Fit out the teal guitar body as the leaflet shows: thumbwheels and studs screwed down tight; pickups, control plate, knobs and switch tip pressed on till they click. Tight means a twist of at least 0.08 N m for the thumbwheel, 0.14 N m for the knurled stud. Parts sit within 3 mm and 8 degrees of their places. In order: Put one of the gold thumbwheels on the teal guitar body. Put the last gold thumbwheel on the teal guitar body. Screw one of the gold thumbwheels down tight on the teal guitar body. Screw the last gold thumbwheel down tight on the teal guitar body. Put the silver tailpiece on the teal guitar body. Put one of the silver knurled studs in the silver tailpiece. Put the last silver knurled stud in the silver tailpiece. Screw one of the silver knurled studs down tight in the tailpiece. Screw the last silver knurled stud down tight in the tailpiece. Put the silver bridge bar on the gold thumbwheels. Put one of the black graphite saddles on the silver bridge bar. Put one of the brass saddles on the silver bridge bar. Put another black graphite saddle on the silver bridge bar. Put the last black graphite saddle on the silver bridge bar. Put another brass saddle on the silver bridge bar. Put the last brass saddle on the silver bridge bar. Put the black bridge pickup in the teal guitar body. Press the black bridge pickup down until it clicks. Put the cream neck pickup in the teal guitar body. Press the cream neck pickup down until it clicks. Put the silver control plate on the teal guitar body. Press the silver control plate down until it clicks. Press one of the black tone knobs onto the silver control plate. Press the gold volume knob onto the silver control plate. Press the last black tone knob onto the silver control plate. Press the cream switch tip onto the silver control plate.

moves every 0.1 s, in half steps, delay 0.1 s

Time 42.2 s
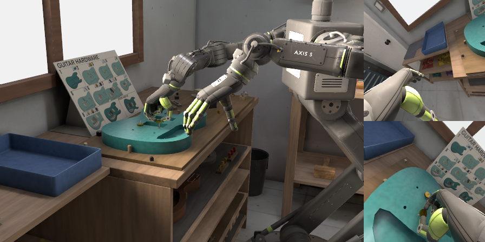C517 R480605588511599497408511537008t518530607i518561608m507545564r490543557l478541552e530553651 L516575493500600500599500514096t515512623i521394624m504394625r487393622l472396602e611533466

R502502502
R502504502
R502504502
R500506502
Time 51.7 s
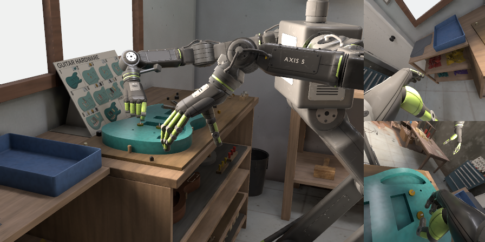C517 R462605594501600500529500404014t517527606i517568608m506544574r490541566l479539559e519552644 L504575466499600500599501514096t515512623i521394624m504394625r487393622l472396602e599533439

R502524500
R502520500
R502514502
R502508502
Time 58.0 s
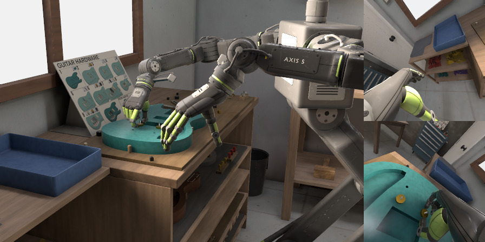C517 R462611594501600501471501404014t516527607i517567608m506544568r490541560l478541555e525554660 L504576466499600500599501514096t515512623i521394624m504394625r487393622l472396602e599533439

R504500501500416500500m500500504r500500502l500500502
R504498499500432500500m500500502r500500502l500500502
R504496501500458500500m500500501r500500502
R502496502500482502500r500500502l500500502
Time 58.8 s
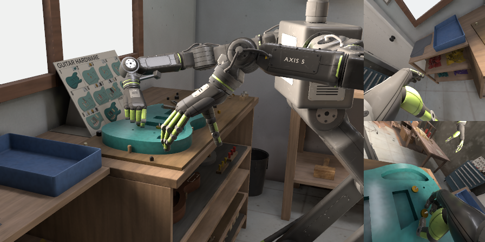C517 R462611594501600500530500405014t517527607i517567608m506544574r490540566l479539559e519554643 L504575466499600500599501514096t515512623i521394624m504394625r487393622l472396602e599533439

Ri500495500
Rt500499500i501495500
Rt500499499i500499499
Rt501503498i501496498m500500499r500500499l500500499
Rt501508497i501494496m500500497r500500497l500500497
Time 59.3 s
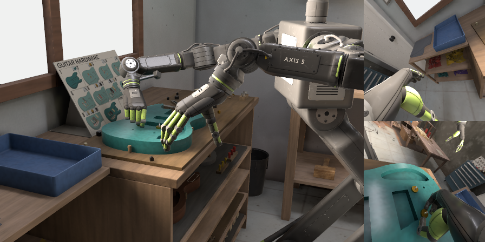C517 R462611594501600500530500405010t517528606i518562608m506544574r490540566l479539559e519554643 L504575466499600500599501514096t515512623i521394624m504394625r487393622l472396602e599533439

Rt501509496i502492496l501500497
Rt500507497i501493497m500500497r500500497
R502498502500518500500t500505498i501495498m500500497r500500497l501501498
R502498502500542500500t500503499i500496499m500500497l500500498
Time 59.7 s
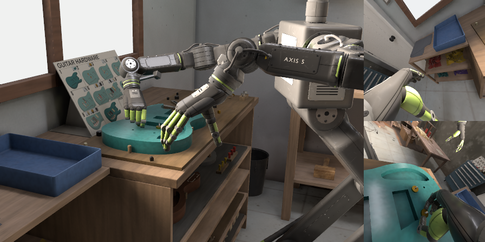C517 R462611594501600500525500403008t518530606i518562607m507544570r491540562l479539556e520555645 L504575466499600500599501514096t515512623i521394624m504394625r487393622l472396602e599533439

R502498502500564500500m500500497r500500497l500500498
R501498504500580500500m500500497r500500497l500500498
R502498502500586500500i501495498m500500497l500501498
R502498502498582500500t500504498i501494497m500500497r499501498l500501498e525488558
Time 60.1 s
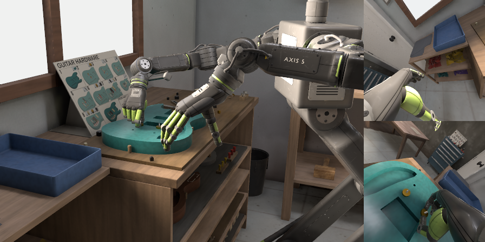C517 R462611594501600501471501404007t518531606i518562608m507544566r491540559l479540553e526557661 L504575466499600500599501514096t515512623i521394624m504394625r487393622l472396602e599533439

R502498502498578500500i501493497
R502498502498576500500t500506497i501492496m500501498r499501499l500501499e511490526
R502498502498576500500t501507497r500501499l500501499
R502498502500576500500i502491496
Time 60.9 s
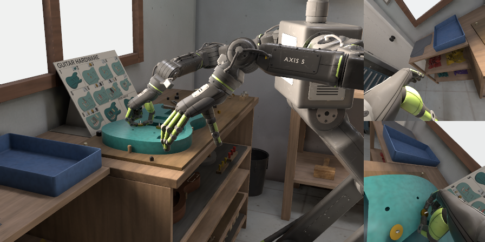C517 R462611594501600499400501493007t517531606i519561608m507545563r490542556l478542551e527557663 L504575466499600500599501514096t515512623i521394624m504394625r487393622l472396602e599533439

R502498502502616498500
R502500502502620498500e470516393
R501500504502620498500
R503498504502620498500e481504383
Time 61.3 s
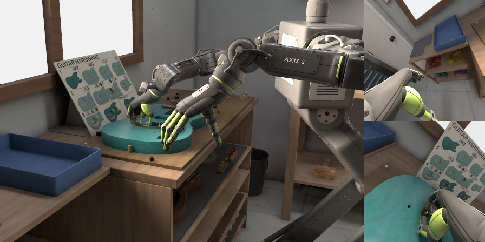C517 R462611594500600498430501571007t516531606i519561608m507545563r490542556l478542551e521561642 L504575465499600500599501514096t515512623i521394624m504394625r487393622l472396602e599533439

R506500503502618498500e481476385
R504500503502602498500e485458399
R504498503500578498500
R505496505500546498500
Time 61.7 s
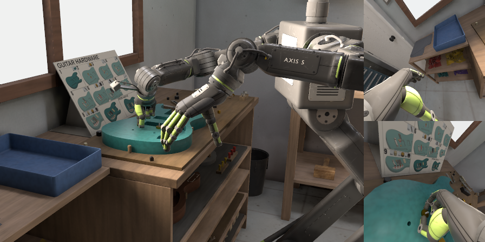C517 R462611594499600500495500600007t516531606i519561608m507545563r490542556l478542551e518556622 L504576466499600500599501514096t515512623i521394624m504394625r487393622l472396602e598533439

R505498505501520496500
Rt503507496i501492496r500501499
hold
Rt502506497i501493497
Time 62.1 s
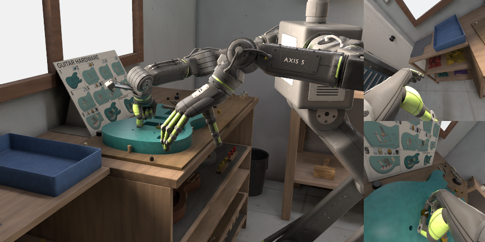C517 R463611594500600500504500600007t518531606i519561608m507545563r490543556l478542551e518556619 L504575466499600500599501514096t515512623i521394624m504394625r487393622l472396602e599533439

R503498504500498500500t500503499i500497499
R503498504500494500500t499499500i500501500r500499501
R501500504500480500500t499497500i500502500
R501500504500460498500t499495499i500504499e495488540
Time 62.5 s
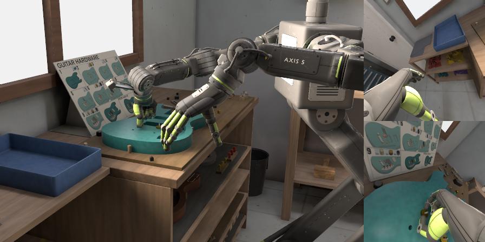C517 R462611594499600500497500600009t517529607i518563608m507545563r490542556l478542551e518556622 L504575466499600500599501514096t515512623i521394624m504394625r487393622l472396602e599533439

R501498504500430498500t499496500
R499498504498402498500e499482597
R502500502498388500500i500501500
R502498502498384500500t500501500i500501501m500499504r500499502l500499501
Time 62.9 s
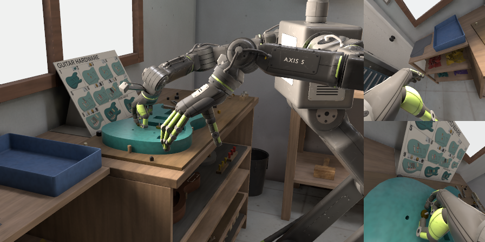C517 R462612595501600500436501577015t517526607i518566607m507545563r490542556l478542551e518553641 L504575466499600500599501514096t515512623i521394624m504394625r487393622l472396602e599533439

R500498500500382500500
R498498500500382500500l500499501
R500498498498388500500r500500501l500500501
R500498498498394500500i499501500r500500501l501500501e526484564
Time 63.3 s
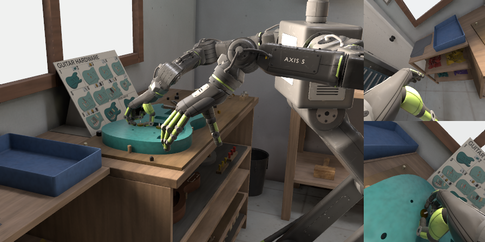C517 R462611595501600500400501502013t517527607i518566608m507544567r490541558l478541552e524551661 L504575466499600500599501514096t515512623i521394624m504394625r487393622l472396602e599533439

R500498500498404500500l501500502
R498498500498418500500
R498498500498428500500i500501500l500500501
R500498500498432500500
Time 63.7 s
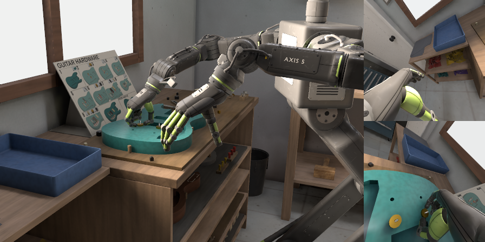C517 R462611594501600501419502442014t517527607i517567607m507544567r490541559l479541554e527548667 L504575466499600500599501514096t515512623i521394624m504394625r487393622l472396602e599533439

R500496502498432500500
R500496500498430502500
R502498500498430502500m500500502r500500502l500499501
R502498500500424500500m500500504r500500504l500500502e486538454
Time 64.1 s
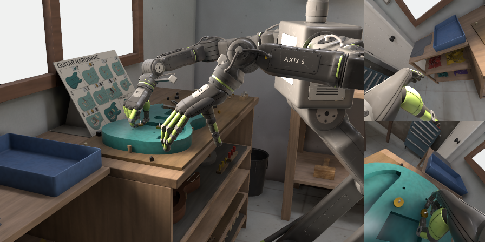C517 R462611594501600500457500410014t517527607i518567607m507544567r490541560l478541554e526551665 L504575466499600500599501514096t515512623i521394624m504394625r487393622l472396602e599533439

R502498500500412500500m500500505l500500502e477544426
R504500499500408500500m500500505r500500504l500500502
R504500499500422500500
R502496500500444500500l500500502
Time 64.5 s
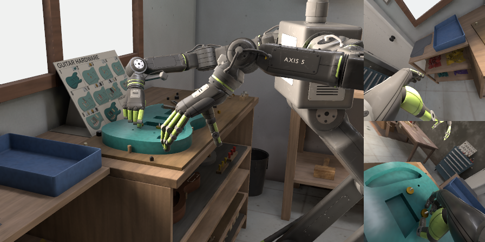C517 R462612594501600500517500402014t517527607i518567607m506544573r491541564l478540557e521556648 L504576466499600500599501514096t515512623i521394624m504394625r487393622l472396602e599533439

R502496502500472500500r500500501
Rl501499502
hold
hold
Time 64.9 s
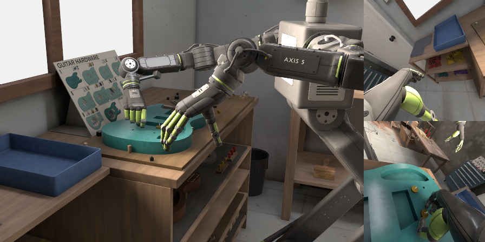C517 R462611594501600500530500404014t517527607i518567607m506544574r491540565l479540559e519555642 L504575466499600500599501514096t515512623i521394624m504394625r487393622l472396602e599533439

Rt501505500i500495501r500500501l500499501
hold
Ri500495500
Rt500498499i501494499
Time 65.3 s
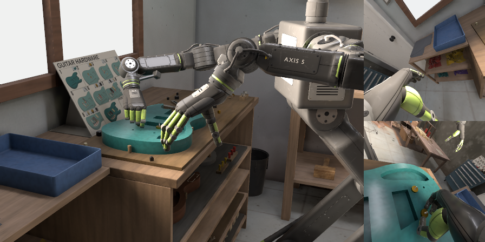C517 R462611594501600500529500404009t517529607i518563608m507544574r491540566l479539560e519555642 L504575466499600500599501514096t515512623i521394624m504394625r487393622l472396602e599533439

Rt500499499i500498499
Rt500503498i501496498m500500499r499500498l500501499
Rt501508497i501494497m500500497r499500497l501500497
Ri501494497
R504498503500506500500t501508497i501492497m500500497r500500497l501501497
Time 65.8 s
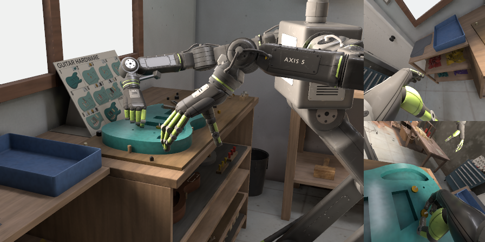C517 R462612594501600500529500404008t517530606i518561608m507544572r490540564l479539558e519555642 L504575466499600500599501514096t515512623i521394624m504394625r487393622l472396602e599533439

R502498502500528500500m500500497r500500497l501501497
R502498502500552502500m500500497
R502498502500574502500m500500497r500500497l500500498
R501498504500588500500t501508497i502491496m500500497l500500498
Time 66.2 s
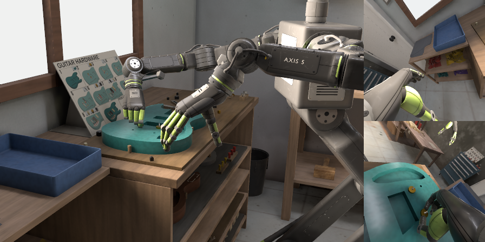C517 R462611594501600501503501400007t518531606i518561608m507544568r490540561l479540555e524557655 L504575466499600500599501514096t515512623i521394624m504394625r487393622l472396602e599533439

R502498502498588500500m500500497r500501497l500500498e529492568
R502498502498582500500t500507497m500500497r500501497l500501498
R502498502500576500500m500500497l500501498e516492532
R502500502500576500500
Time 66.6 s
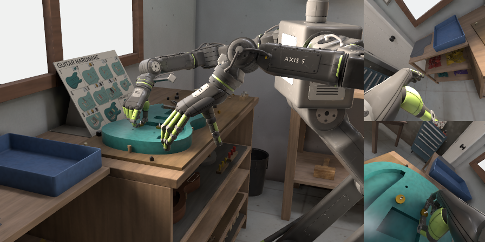C517 R462611594501600500443501418007t518531607i519561608m507544565r490541558l478540552e529556667 L504575466499600500599501514096t515512623i521394624m504394625r487393622l472396602e599533439

R502500502500578502500m500501499r500501499l500501499
R502498502500578502500
R502500502500586500500
R502500502502598498500r500501499
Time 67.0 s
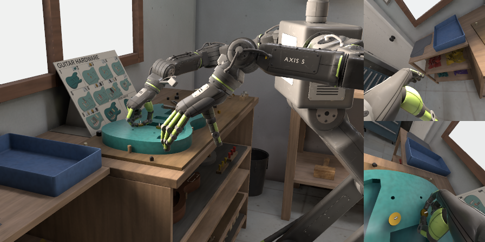C517 R462611594501600499408500461007t517531607i519561608m507545563r490542556l478542551e529557666 L504575466499600500599501514096t515512623i521394624m504394625r487393622l472396602e599533439

R502500502502608498500
R502500502502614500500
R502500502502618500500e469516399
R502500502502618500500
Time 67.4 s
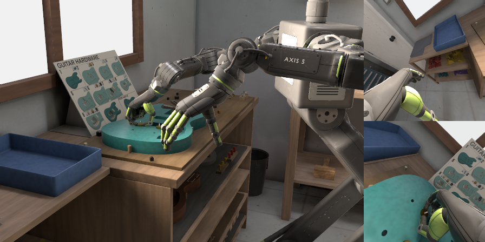C517 R463611594501600498408502539007t517531607i519561608m507545563r490543556l478542551e523562650 L504575466499600500599501514096t515512623i521394624m504394625r487393622l472396602e599533439

R502498502504618499500
R504500503504620497500e479476380
R504500503503608496500e479446396
R504498503502584498500e487452414
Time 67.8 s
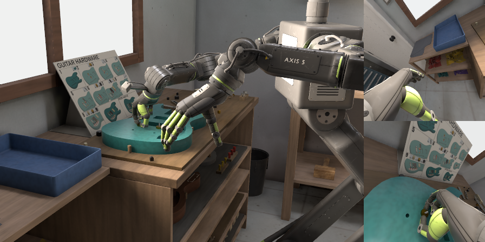C517 R463611594500600499470501595007t517531607i519561608m507545563r490543556l478542551e518558627 L504575465499600500599501514096t515512623i521394624m504394625r487393622l472396602e599533439

R503498504502556498500t503507497
R503498504502528498500
hold
hold
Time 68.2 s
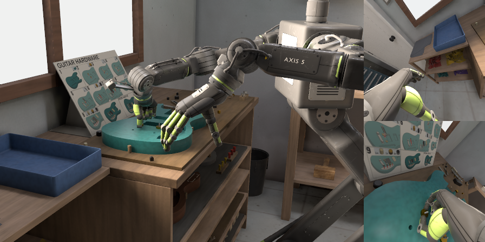C517 R463611594500600500504500600007t518531607i519561608m507545563r490543556l478542551e518555619 L504575466499600500599501514096t515512623i521394624m504394625r487393622l472396602e599533439

R501498504500498498500t501506498i501493497
R501498504500492498500t500502499i500497499
R499498504500474500500t500499500i500501500
R499498504500452500500t500496501i500503500
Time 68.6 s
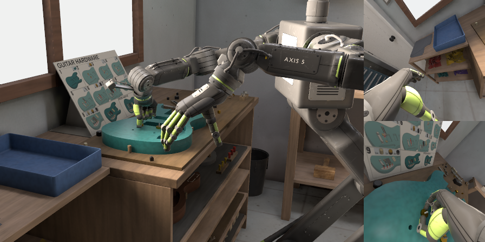C517 R463611594500600500499500600008t519531607i518562608m507545563r490543556l478542551e518555622 L504575466499600500599501514096t515512623i521394624m504394625r487393622l472396602e599533439

R499498506500420498500t499494501i500504500e498494580
R501498506500396498500
R501498504500386498500
R502500500500384498500t500499499e517484603
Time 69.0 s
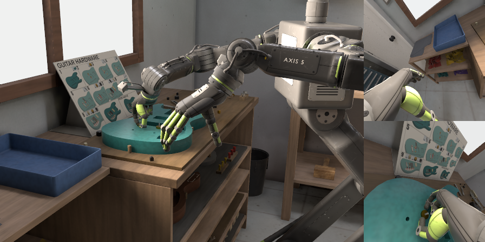C517 R462611595500600500439500580015t518525608i518566608m507545563r490543556l478542551e519554642 L504575466499600500599501514096t515512623i521394624m504394625r487393622l472396602e599533439

R502500500500382500500
R500498500498382500500t500500499i500501500e528480594
R500498500498386500500t500501500
R500498498498390500500i500501500e524476560
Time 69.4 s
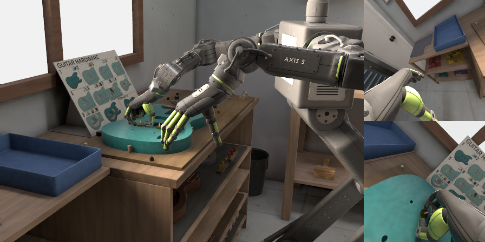C517 R462611594501600500400501505016t518525607i518566608m507545563r490543556l478542551e525550662 L504575466499600500599501514096t515512623i521394624m504394625r487393622l472396602e599533439

R500498500498404500500t500501500
R498498502498422500500t500501500e508482519
R500498500498430500500i500501500m500499503r500499502l500499502
R500498500498432500500
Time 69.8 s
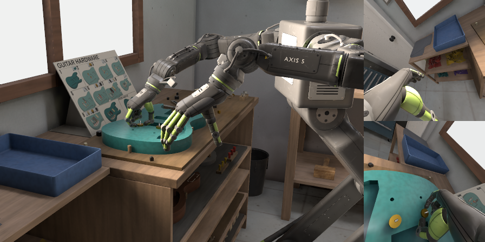C517 R462611594502600500419501442015t518526607i518566608m507545563r490543556l478542551e527546667 L504575466499600500599501514096t515512623i521394624m504394625r487393622l472396602e599533439

R500498502498432502500
R500498500498432502500r500500501
R502496500500432500500r500500501e490540466
R502496498500422500500m500500502r500500502l501500502e485548446
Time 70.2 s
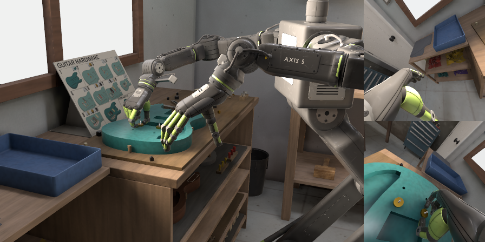C517 R462611594501600500456500410014t518526607i518567608m507544566r490542558l478541553e526551664 L504575466499600500599501514096t515512623i521394624m504394625r487393622l472396602e599533439

R504500501500412500500i499500500m500500505r500500503
R504500501500414500500t499500500m500500506r500500504l500500502
R502498500500428502500m500500505l500500502
R502498500500452502500
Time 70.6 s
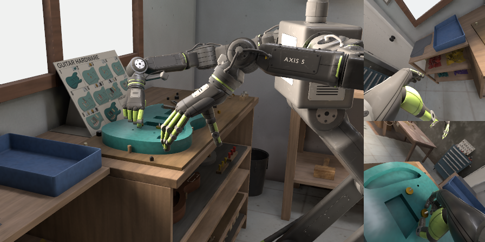C517 R462611594501600500515500401014t518526607i517567608m507544571r490541562l478541555e520555647 L504575466499600500599501514096t515512623i521394624m504394625r487393622l472396602e599533439

Rm500500502r500500502l500500502
R502496502502496500500
Rl500500502
R502498502500500500500r500499501
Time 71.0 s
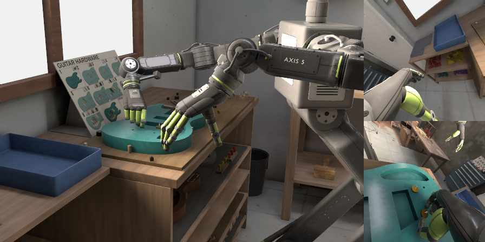C517 R462611594501600500530500405014t517526607i517567608m507544574r490541564l478541557e519554643 L504575466499600500599501514096t515512623i521394624m504394625r487393622l472396602e599533439

Rr500499501
Rr500499501l500499501
Rr500499501l501499501
Rt500505500i500495500l501499501
hold
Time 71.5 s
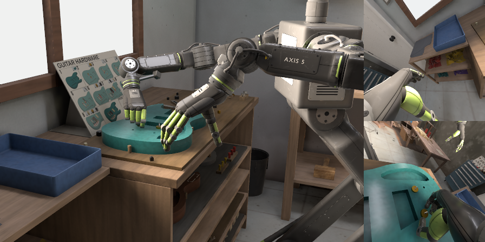C517 R462611594501600500530500405014t517527607i517567608m507544574r490540565l478540559e519554643 L504575466499600500599501514096t515512623i521394624m504394625r487393622l472396602e599533439

Ri501495500
Rt500498500i501495500
Rt500499499i500498499
Rt501503497i501496497m500500498r500501498l500500499
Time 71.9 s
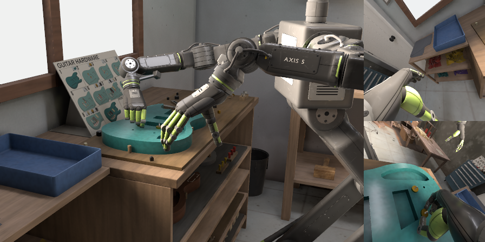C517 R462611594501600500530500404009t517529607i518562608m507544574r490540566l479539559e519554643 L504575466499600500599501514096t515512623i521394624m504394625r487393622l472396602e599533439

Rt501508496i501494496m500500497r500500497l500500497
Rt500504498i500497498m500500497
R504496503500504500500t500503499i500497499m500500497r500500497
R502496502500524500500m500500497r500500497l501501498
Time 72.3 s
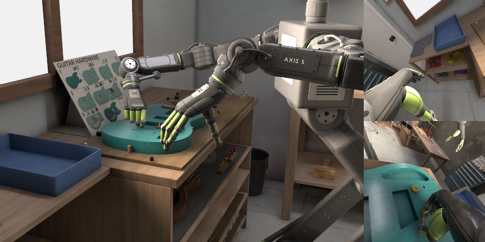C517 R462612594501600500529500404007t518530606i518562607m507544571r491540563l479539557e519554643 L504575466499600500599501514096t515512623i521394624m504394625r487393622l472396602e599533439

R502496502500548500500i501496499m500500497l501501498
R502498502500570500500m500500497r500500497l500501498
R502498502500582502500
R502498502500586502500t500503498i500495498m500500497l500500498
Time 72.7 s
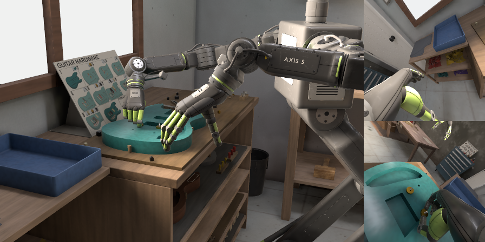C517 R462611594501600501490501401007t518531606i518562608m507544567r491540560l479540554e525556659 L504575466499600500599501514096t515512623i521394624m504394625r487393622l472396602e599533439

R502498502498582500500t500504498i500494498m500500497r499501498l500501498
R502498502498578500500t500505498i501493497
R502498502498576500500t501506497i502492496m500501498l500501498
R502498502498576500500t501507497r500501499
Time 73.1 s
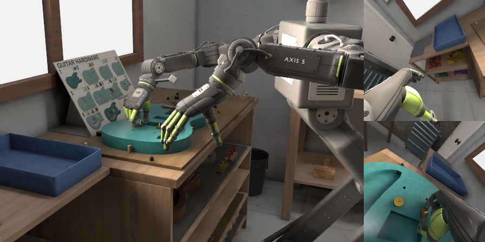C517 R462611594501600500436501423007t517531606i518562608m507544564r490541558l478541552e529554667 L504575466499600500599501514096t515512623i521394624m504394625r487393622l472396602e599533439

R502498502500576500500i501492496
R502498502500580500500r500501499
R502498502500592500500r500501499
R502498502500604498500
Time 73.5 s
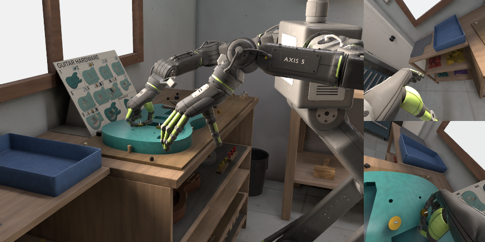C517 R462611594501600499404501471007t518531606i518562608m507545563r490542557l478542551e527556665 L504575466499600500599501514096t515512623i521394624m504394625r487393622l472396602e599533439

R502498502500612498500
R502498502502616500500
R502498502502618500500e472514393
R502498502502620498500
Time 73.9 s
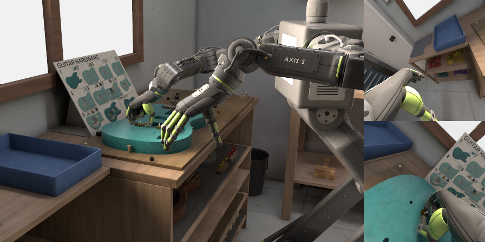C517 R463611594500600499414501550007t517531607i518561608m507545563r490542556l478542551e522560647 L504575466499600500599501514096t515512623i521394624m504394625r487393622l472396602e599533439

R502498502500620498500e481498381
R504500503500614498500e481470387
R504498503502594498500e486458405
R504498503503570496500
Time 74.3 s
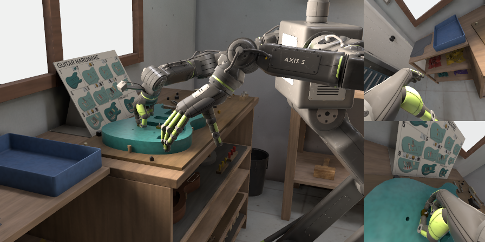C517 R463611594499600499480501598007t517531607i518561608m507545563r490542556l478542551e518556625 L504575466499600500599501514096t515512623i521394624m504394625r487393622l472396602e599533439

R504498503500538498500
R503498504498514498500
hold
hold
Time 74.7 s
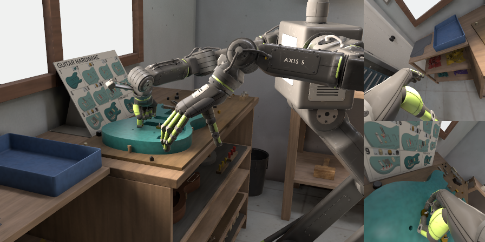C517 R463611594499600500504500600007t517531607i518561608m507545563r490542556l478542551e518555619 L504575466499600500599501514096t515512623i521394624m504394625r487393622l472396602e598533439

R503498504500498498500t501505498i501494497r500501500
R501498504500492498500t500502499i500498499
R501498504500474498500t500499500i500501500r500499500
R501498504500452498500t500496501i500503500r500499500
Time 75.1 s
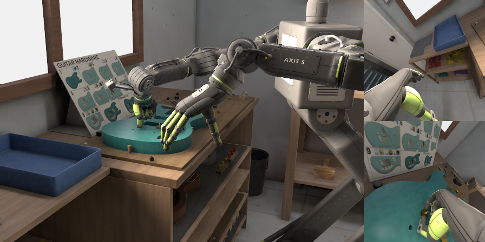C517 R462611594499600500499500600008t517531607i518562608m507545563r490543556l478542551e518556622 L504575466499600500599501514096t515512623i521394624m504394625r487393622l472396602e599533439

R501498506498420498500t500495501i500504500e496496578
R501500504498396498500
R501500504500386498500t500498500
R504500503500382498500t500499499e516480607
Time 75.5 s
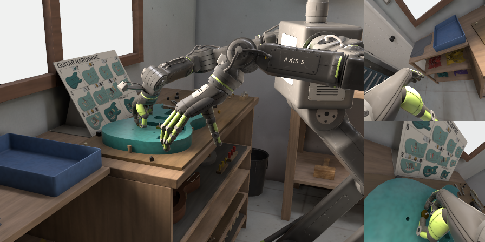C517 R462611594500600499440501580014t517526607i518566608m507545563r490542556l478542551e519555642 L504575466499600500599501514096t515512623i521394624m504394625r487393622l472396602e599533439

R502498502500382498500
R502498502500384498500t499500499
R502498500500384500500t500501500m500499502r500500502l500499501e530482581
R502498500498388500500t500501500m500499505r500500503l500500503e524470564
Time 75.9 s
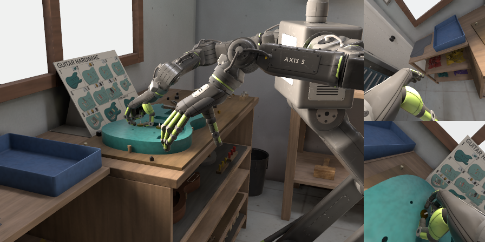C517 R462611594501600500400501506015t517526607i518566608m507545563r490542556l478542551e525550662 L504575466499600500599501514096t515512623i521394624m504394625r487393622l472396602e599533439

R500498502498404500500i499501500m500499505r500500503l500500503
R498498502498422500500m500500504r500500503
R500498500498430500500m500500503l500500502
R500498500498432500500r500500502
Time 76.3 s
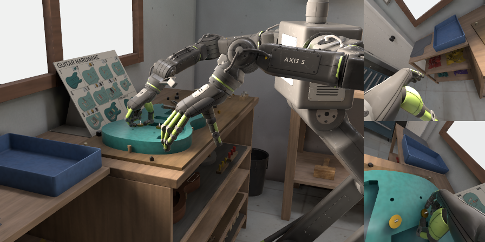C517 R462611594501600500419501442014t517526607i517567608m507544568r490542560l478541554e527547668 L504575466499600500599501514096t515512623i521394624m504394625r487393622l472396602e599533439

R500498502498432500500r500499501l500499501
R500498502498432500500r500499501
R502498500500430502500r500499501
R502496498500420502500m500500502r500500502l501500501e483546443
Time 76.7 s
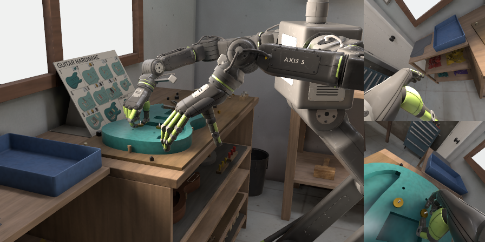C517 R462611594501600500456501410014t517526607i517567608m507544570r490541562l478541555e526551664 L504575466499600500599501514096t515512623i521394624m504394625r487393622l472396602e599533439

R504498501500410500500m500500503r500500502l500500502
R506502501500414498500r500500502
R502498500500430500500m500500502r500500502l500500502
R502498500500454502500
